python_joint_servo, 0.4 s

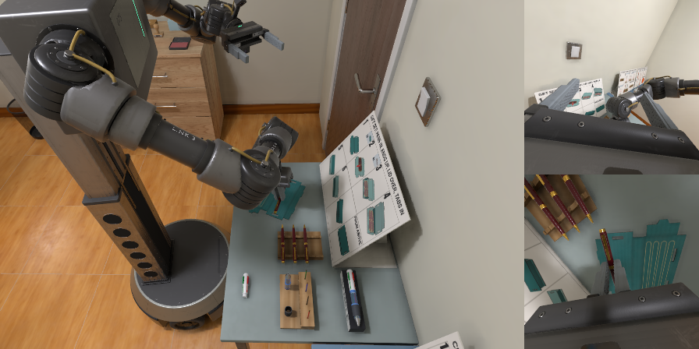R joints 55 16 -92 85 -74 -45 89, 466 -130 70, 20 -9 -98, -89 40 -22, 10. L joints 32 38 -40 143 -29 -34 -108, 440 40 493, 54 -84 -7, -84 -54 6, 110. Torso joints 938. Camera 374 -772 923, 4 66 -75, 99 -10 -3
right.servo_j([0.956, 0.276, -1.599, 1.479, -1.293, -0.786, 1.554])
right.gripper.move(0.010)
left.servo_j([0.561, 0.665, -0.695, 2.494, -0.507, -0.585, -1.886])
left.gripper.move(0.110)
torso.move(0.938)

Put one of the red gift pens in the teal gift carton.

right.servo_j([1.023, 0.000, -1.885, 1.427, -1.355, -0.786, 2.074])
right.gripper.move(0.009)
left.servo_j([0.566, 0.663, -0.698, 2.496, -0.510, -0.590, -1.881])
